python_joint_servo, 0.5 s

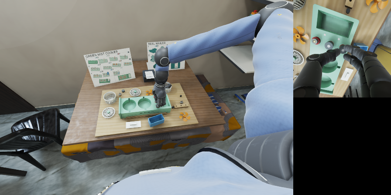R joints 102 49 -119 127 -69 -6 -19, 582 -259 936, 0 0 -100, -100 -7 0, 8, tips 0 -16 177, 15 15 178, -15 14 178. Torso joints 780. Base. Head -18 50. Camera 130 -31 1592, 61 -19 -77, -30 -95 0
arm.servo_j([1.781, 0.849, -2.077, 2.213, -1.212, -0.097, -0.327])
arm.gripper.move(0.008)
arm.move_thumb(0.000, -0.016, 0.177)
arm.move_index(0.015, 0.015, 0.178)
arm.move_middle(-0.015, 0.014, 0.178)
torso.move(0.780)
base.move(0.000, 0.000, 0.000)
head.move(-0.307, 0.867)

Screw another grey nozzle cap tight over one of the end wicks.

arm.servo_j([1.800, 0.836, -2.112, 2.215, -1.186, -0.098, -1.303])
arm.move_index(0.015, 0.014, 0.178)
arm.move_middle(-0.015, 0.015, 0.178)
torso.move(0.784)
head.move(-0.309, 0.867)
